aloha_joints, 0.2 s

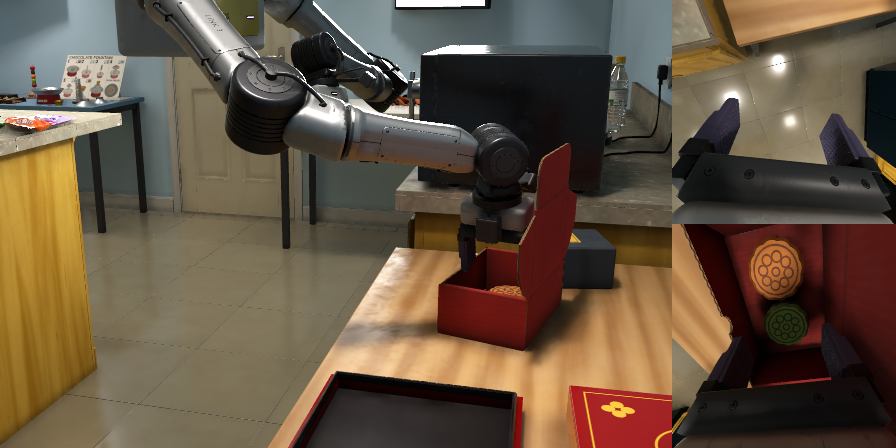R joints 48 34 -58 65 -114 74 -53, 604 -287 98, 5 18 -98, 97 -26 0, 80. L joints 45 26 -87 141 31 -99 -100, 265 23 221, 26 -24 -93, -40 -91 12, 94. Torso joints 565. Base. Camera 643 -1366 453, -25 93 -27, 97 26 0
[0.793, 0.461, -1.526, 2.467, 0.537, -1.723, -1.739, 1.00, 0.841, 0.595, -1.013, 1.131, -1.989, 1.286, -0.931, 0.85, 0.565, 0.000, 0.000, 0.000]

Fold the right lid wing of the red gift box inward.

[0.793, 0.462, -1.526, 2.468, 0.537, -1.724, -1.738, 1.00, 0.804, 0.629, -0.977, 1.265, -1.933, 1.274, -0.894, 0.42, 0.564, 0.000, 0.000, 0.000]
